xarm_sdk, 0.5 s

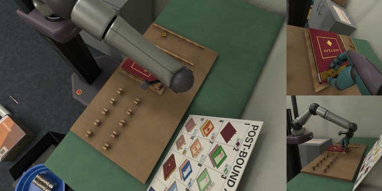R 585 -2 67, 0 0 -100, -72 70 0, 27, tips 15 26 124, 24 68 126, 6 68 125, -10 40 66, -21 39 60. Base. Camera 707 -290 702, -21 27 -94, 84 53 -4
arm.set_servo_cartesian([585.2, -2.4, 67.5, -179.9, -0.1, -134.3])
arm.set_gripper_position(243)
arm.move_thumb(14.9, 25.6, 124.4)
arm.move_index(24.0, 67.9, 125.8)
arm.move_middle(6.0, 68.2, 125.2)
arm.move_ring(-9.6, 40.1, 65.8)
arm.move_little(-21.3, 39.4, 59.6)
base.move(0.0, 0.0, 0.0)

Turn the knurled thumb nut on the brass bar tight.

arm.set_servo_cartesian([585.7, -2.3, 67.0, -179.6, 0.3, -134.6])
arm.set_gripper_position(131)
arm.move_thumb(14.9, 31.7, 124.4)
arm.move_index(24.1, 59.3, 124.9)
arm.move_middle(6.0, 62.1, 125.2)
arm.move_ring(-9.6, 40.1, 65.9)
arm.move_little(-20.7, 39.5, 59.8)
